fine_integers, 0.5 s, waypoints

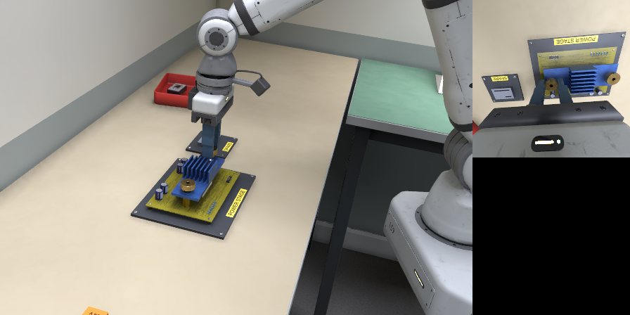R 567 -56 72, -1 0 -100, 33 94 0, 25. Base. Camera 620 831 540, -10 -87 -48, -99 6 9
56745,-5618,7177,-5213,-30867,-39,2477,0,0,0

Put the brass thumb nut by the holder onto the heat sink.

56788,-5630,6588,-5216,-30882,-41,0,7,0,0
